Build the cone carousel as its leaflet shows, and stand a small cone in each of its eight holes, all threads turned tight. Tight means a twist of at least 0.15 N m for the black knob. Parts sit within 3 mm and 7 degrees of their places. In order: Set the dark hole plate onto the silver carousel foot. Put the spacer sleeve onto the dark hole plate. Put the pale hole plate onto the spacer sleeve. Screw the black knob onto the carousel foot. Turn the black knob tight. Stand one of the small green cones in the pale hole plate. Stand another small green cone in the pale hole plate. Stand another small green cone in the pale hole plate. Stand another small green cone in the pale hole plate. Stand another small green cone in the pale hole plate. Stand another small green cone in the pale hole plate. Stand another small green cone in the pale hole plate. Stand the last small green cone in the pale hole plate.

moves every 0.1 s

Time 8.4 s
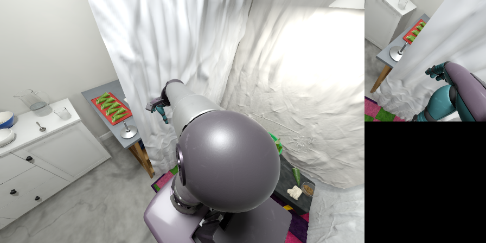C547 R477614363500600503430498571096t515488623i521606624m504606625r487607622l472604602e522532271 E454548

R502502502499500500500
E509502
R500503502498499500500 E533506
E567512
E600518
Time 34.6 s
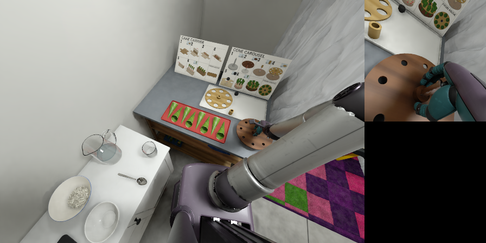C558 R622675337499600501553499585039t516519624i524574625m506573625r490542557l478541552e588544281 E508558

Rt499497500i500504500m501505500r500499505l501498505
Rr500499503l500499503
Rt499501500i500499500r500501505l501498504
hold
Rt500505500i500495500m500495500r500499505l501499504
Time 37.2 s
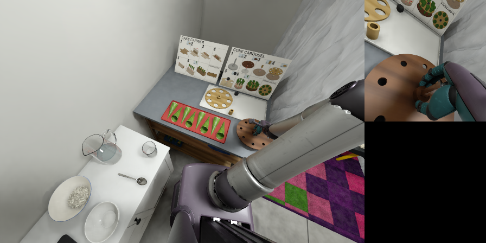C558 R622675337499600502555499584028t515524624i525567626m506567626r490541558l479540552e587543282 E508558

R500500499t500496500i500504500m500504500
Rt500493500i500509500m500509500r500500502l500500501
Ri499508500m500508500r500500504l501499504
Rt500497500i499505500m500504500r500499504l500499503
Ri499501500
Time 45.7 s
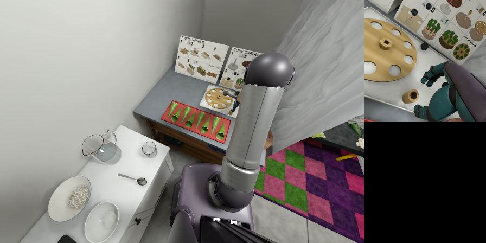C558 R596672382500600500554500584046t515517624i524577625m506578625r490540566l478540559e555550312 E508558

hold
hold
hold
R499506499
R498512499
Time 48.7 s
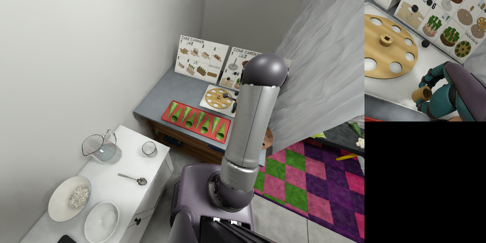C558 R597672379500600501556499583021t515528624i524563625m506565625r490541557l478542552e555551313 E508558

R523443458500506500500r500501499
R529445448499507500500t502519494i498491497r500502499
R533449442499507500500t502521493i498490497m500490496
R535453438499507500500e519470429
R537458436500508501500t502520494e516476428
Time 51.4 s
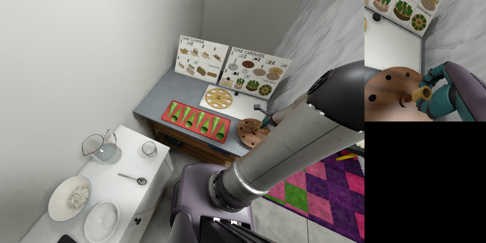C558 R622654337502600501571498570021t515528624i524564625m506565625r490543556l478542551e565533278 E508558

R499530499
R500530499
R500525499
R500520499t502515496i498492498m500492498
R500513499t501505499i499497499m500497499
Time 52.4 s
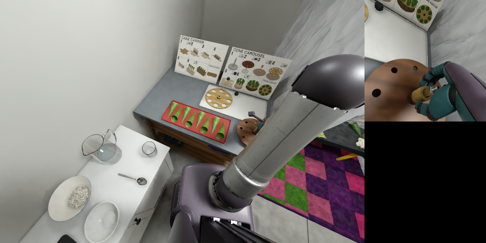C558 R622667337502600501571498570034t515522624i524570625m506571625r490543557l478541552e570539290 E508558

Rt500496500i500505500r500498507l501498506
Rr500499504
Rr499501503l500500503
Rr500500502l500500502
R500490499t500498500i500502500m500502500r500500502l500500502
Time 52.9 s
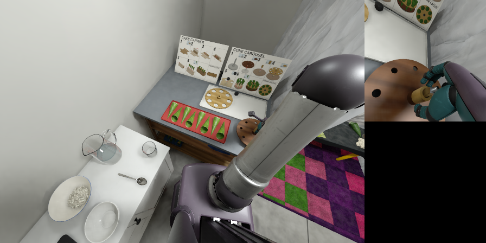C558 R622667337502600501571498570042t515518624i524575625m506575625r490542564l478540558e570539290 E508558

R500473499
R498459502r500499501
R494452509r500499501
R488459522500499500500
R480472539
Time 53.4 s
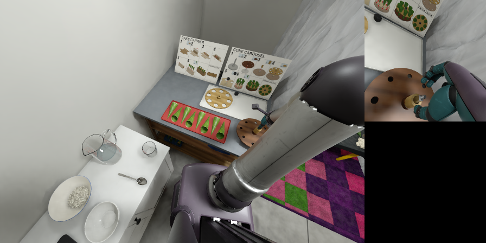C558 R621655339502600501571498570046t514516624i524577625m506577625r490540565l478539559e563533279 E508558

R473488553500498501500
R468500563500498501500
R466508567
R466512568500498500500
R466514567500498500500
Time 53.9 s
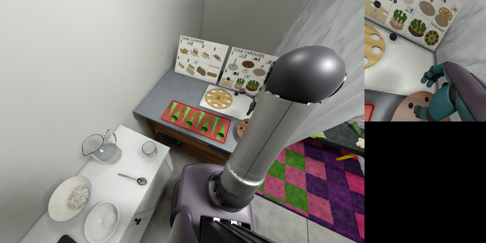C558 R608652364501600501569499572046t514516624i524577625m506577625r490540566l478539559e554537294 E508558

R466516567500498500500
R466517566500498500500e481529544
R465518567500498500500
R466519566500498500500
R466520566500498500500
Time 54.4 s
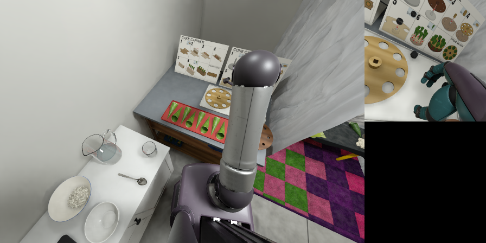C558 R595659392500600500567500574046t514516624i524577625m506577625r490540566l478539559e546549312 E508558

R467523565501498500500
R468525563501498500500
R471527557501498500500
R475529548
R483525533
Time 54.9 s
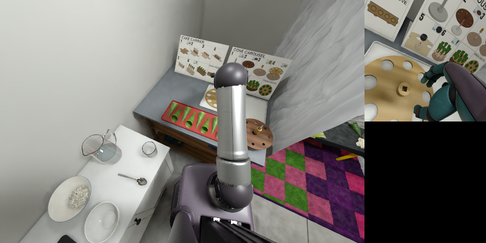C558 R583669415500600500566500576046t515516624i524577625m506577625r490540566l478539559e541566326 E508558

R491517518501499500500
hold
R499501501
hold
hold
hold
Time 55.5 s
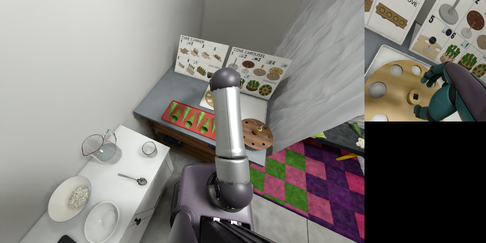C558 R580674422500600500565499576046t515516624i524577625m506577625r490540566l478539559e540572330 E508558

hold
R501499499
R502498499
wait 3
R501505498
R501511498499500500500
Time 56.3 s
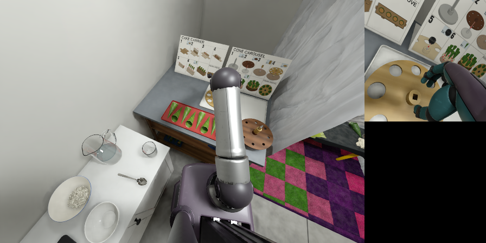C558 R580674422500600500565499576046t515516624i524577625m506577625r490540566l478539559e540572330 E508558

R501517498
R501518499
R501518499
R500517499t500505500i500495500m500495500
R500513499
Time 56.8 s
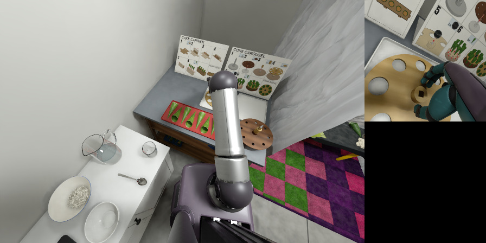C558 R580682421500600499565500576041t515518624i524575625m506574625r490540566l478539559e540576332 E508558

R500508499t500505500i500495500m500495500
Rt500504500i500495500m500495500
Rt500504500i500495500m500495500
Rt500504500i500495500m501495500
Rt500504500i500497500m501495500
Rt501505499i499497499m500497499
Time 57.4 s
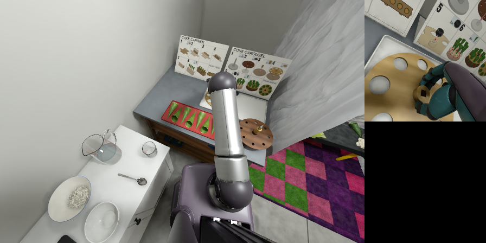C558 R580684421501600499565500576029t515524625i524568626m507567626r490540566l478539559e540578333 E508558

Rt502517495i499491497m499492496r500500498l501500498
Rt503529490i498485496m499486494r500500497
Rt503532488i498483495m499485493l501500497
Rt503532488i497483495m500484494r500500497
Rr500500497l500500498
Rr500500497l500500498
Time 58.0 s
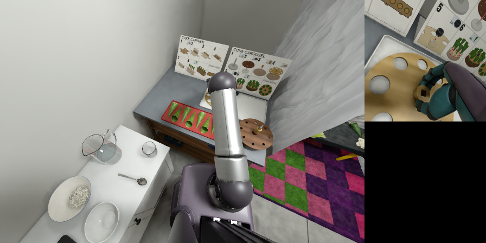C558 R580684421501600499565500576025t515526624i524567625m506566625r490540561l479539555e540578333 E508558

Ri498482494r500500497l500501498
hold
Rm499484493r500501497l500501498
R500494499
R499485498
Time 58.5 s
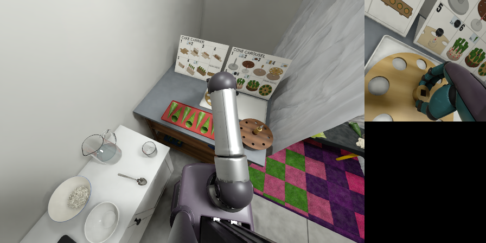C558 R580683421501600499565500576025t515526624i525567625m506565625r490541557l479541552e540578333 E508558

R498471492t504532488r499501499l500501498
R497459482501499500500
R501452469
R510450457501499500500r500502499
R522453448501499501500
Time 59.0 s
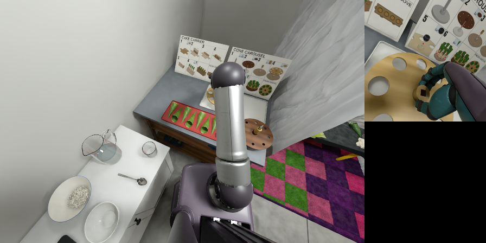C558 R581667411501600501564499577025t515526624i525567625m506565625r490543556l478542551e539563324 E508558

R532457444500499501500
R540462442
R544465442
R546468442
R547469441499500500500
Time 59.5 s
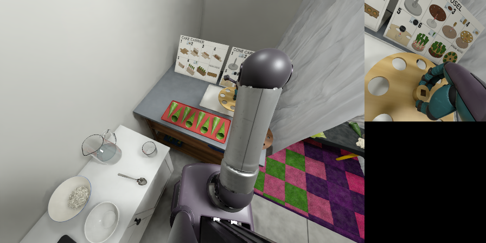C558 R597652388500600501563499577025t515526624i525567625m506565625r490543556l478542551e549545306 E508558

R547471440
R546473439
R544476438499501500500
R542479435
R538484433499501500500
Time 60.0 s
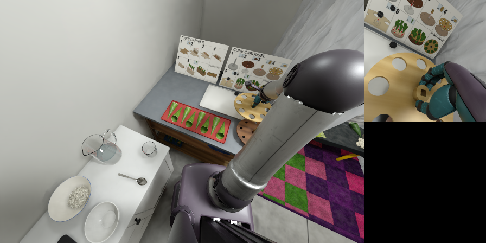C558 R615642363500600500564500577025t515526624i525567625m506565625r490543556l478542551e561535286 E508558

R532489430499502500500
R523498432
R513507439500502500500
R505516453
R500521469
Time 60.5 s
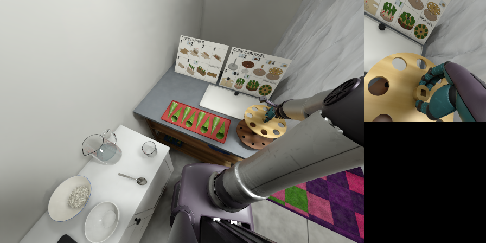C558 R622644339500600500565500576025t515526624i525567625m506565625r490543556l478542551e565531269 E508558

R499519483
hold
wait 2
R499500499
hold
hold
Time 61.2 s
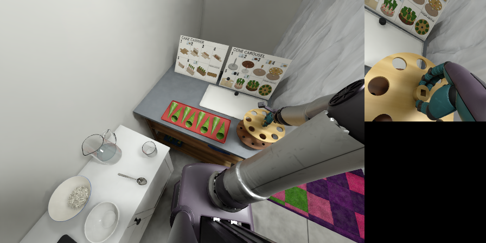C558 R622648337500600500566500576025t515526624i525567625m506565625r490543556l478542551e567531269 E508558

hold
R500499499
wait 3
R500502499501501500500t505532488i496482494m500486494
R500506498
R500512498
R500517499
R500518499
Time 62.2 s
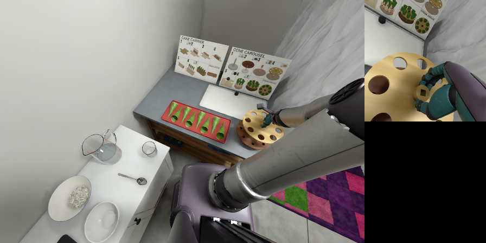C558 R622651336500600500566500575025t516526624i525567625m506565625r490543556l478542551e569532271 E508558

R499516499
R499510499
hold
hold
hold
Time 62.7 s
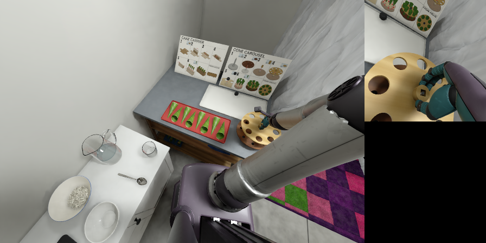C558 R622656336500600500566500575025t516526624i525567625m506565625r490543556l478542551e572534273 E508558

hold
R500503499501499500500
R500507499501498500500
R500510499
R500509499
R499506500500499500500
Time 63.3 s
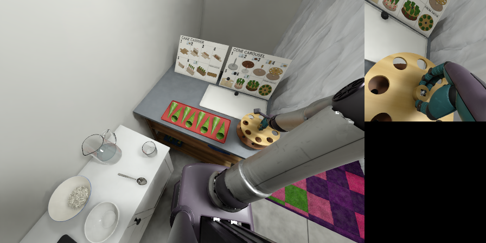C558 R622659336500600501565499576025t516526624i525567625m506565625r490543556l478542551e575535274 E508558

hold
hold
hold
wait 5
R499500499t501517495i498490497m500493497
Rt500499500i500499500m500499500
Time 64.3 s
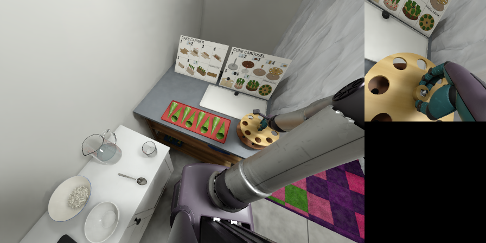C558 R622659337500600501564499576025t516526624i525567625m506565625r490543556l478542551e575535274 E508558

Rt500498500i500502500m500502500
Rt500496500i500504500m500504500
Rt500493500i500509500m500509500r500499502l500499501
Ri499508500m500509500r500496504l501498505
Rt500497500i499504500m500505500r500499505l500499504
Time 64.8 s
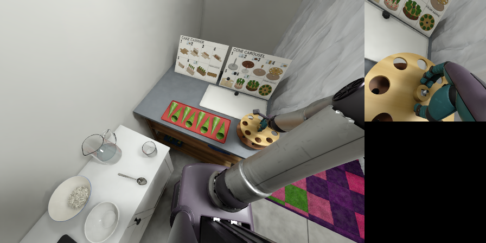C558 R622660336500600501564499576043t515518624i525577625m506576625r490541559l478540554e576535274 E508558

Ri499500500r500499503l501498504
Rr500501504l500499504
Rl501499504
Rr500501503
R499496500t500498500i500501500m500501500r500500502
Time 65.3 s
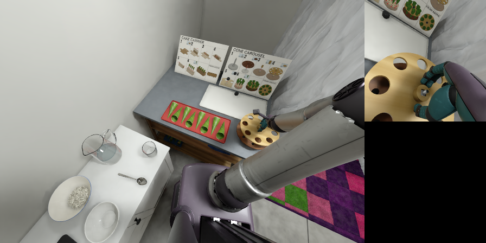C558 R622659336500600501564499576043t515518624i524576626m506576625r490542564l479539559e576535274 E508558

R498482505500499500500
R496467513500497500500r500499501l500500501
R494464530500494501500i500501500m500501500r500499501
R492471547500491501500
R495487563499488501500
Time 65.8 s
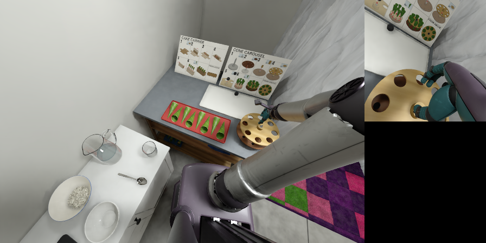C558 R620650345499600501560500580046t515516624i524577625m506577625r490540566l479539560e571533273 E508558

R500501573499487501500
R506513576499487500500
R509521576500487500500
R511526575500487500500
R511527575501487500500
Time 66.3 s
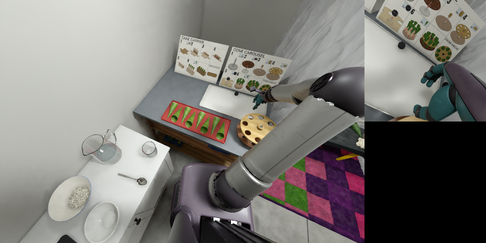C558 R623655378498600498543502590046t515516624i524577625m506577625r490540566l479539560e583544290 E508558

R509528574501488499500
R505527575501489499500
R499525575501490499500
R494523575501490499500e513560546
R488521573501490499500e506561544
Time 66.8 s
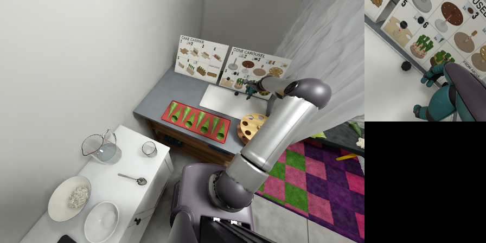C558 R623666409499600498528502596046t515516624i524577625m506577625r490540566l479539560e592566309 E508558

R485520569502491499500e500562543
R483520560502492499500
R483519548502493499500
R488514530
R493507515
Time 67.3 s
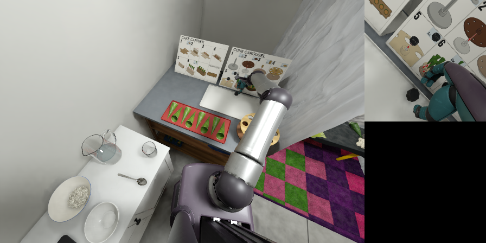C558 R618673429500600499519501598046t515516624i524577625m506577625r490540566l479539560e591588323 E508558

hold
hold
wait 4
R501498499
hold
hold
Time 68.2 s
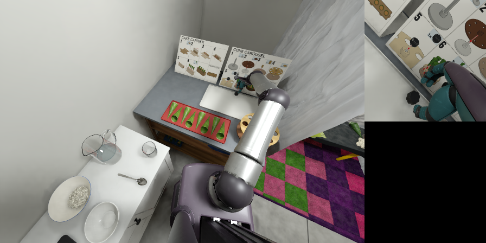C558 R618674431500600500518500598046t515516624i524577625m506577625r490540566l479539560e590589324 E508558

hold
R500505499500492500500
R500511499500485500500
R500517499500484500500
R500519499500489500500
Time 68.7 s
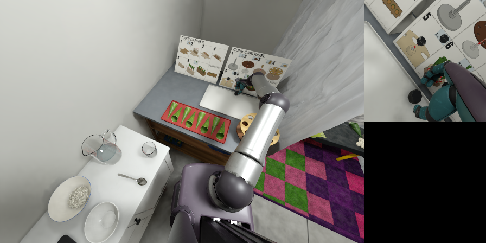C558 R618677431500600500505500600046t515516624i524577625m506577625r490540566l479539560e593595324 E508558

R499519499500494500500
R499518498t500505500i500495500m500495500
R499513499
R500508499t500505500i500495500m500495500
Rt500504500i500495500m500495500
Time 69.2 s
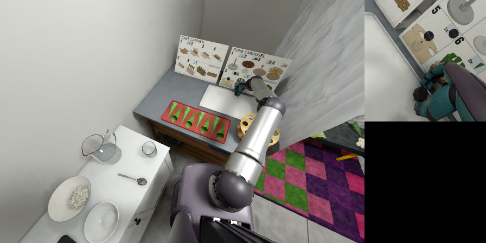C558 R618683431500600500501500600036t515521624i524572626m506572625r490540566l479539560e595600324 E508558

Rt500503500i500495500m500495500
Rt500503500i500494500m500495500
Rt499504500i500494500m500495500
Ri500494500m500495500
Rt500501500i499498500m500499500
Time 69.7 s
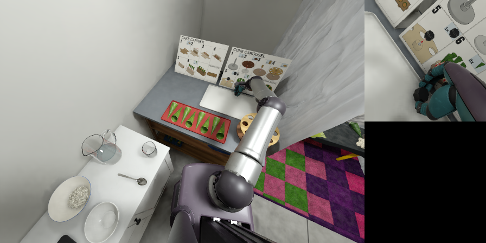C558 R618684431500600500501500600027t515524625i524565626m506566626r490540566l479539560e595601324 E508558

Rt501511497i499495498m500496498r500500499l500501498
Rt503522494i498490497m499491496r500500497l501500497
Rt503529490i498486495m499488494l501500497
Rt503527491r500500497l501501497
Rt503527491i498484495m500487495r500500497l501500497
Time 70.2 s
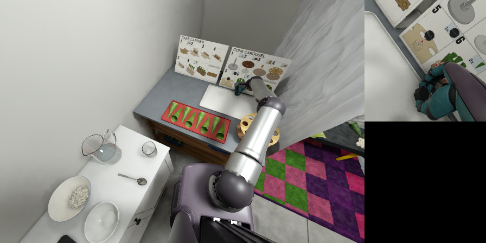C558 R618684431500600500501500600023t515526624i524565625m506565624r490540562l479540556e595601324 E508558

Rl500500498
Rr500500497l500500498
hold
R500494498t504528490r500501497l500501498
R500484496
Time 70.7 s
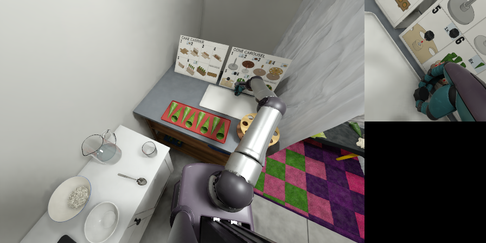C558 R618683431500600500501500600023t515526624i525564626m506564625r490541558l479540553e595600324 E508558

R500471489501502500500
R500460477500504500500r499501499l500501499
R501454461500506500500
R503454445500508501500
R503458434500509501500r500501499l500501499
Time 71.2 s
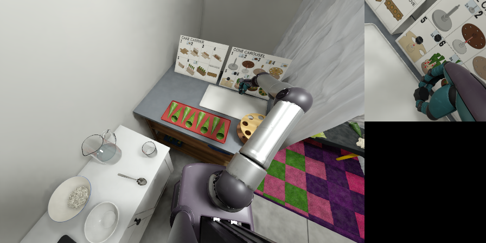C558 R618667418500600501508499600023t515526624i525564626m506565625r490542557l478541552e597580315 E508558

R503463427500509501500
R503467424499509500500
R503470422499509500500
R503472422499509500500
R502473421499509501500
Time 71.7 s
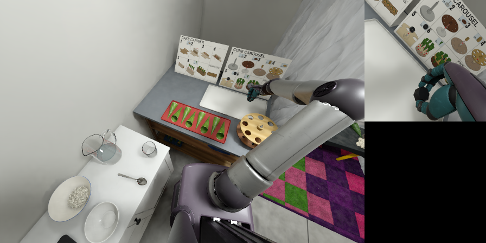C558 R620654387500600501521499598023t515526624i525564626m506565625r490542556l478542551e594554294 E508558

R502474421500509501500
R503476421500509501500
R503478421499509500500t505527491r500501500
R503480420499510500500
R502485424499510500500
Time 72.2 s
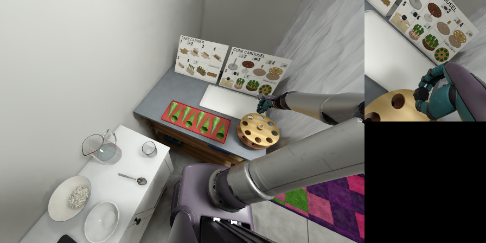C558 R621645355500600501534499594023t516526624i525564626m506564625r490543556l478542551e585538270 E508558

R502492430499509501500
R502502444499508501500
R502511462
R501514479500503500500
R500510491
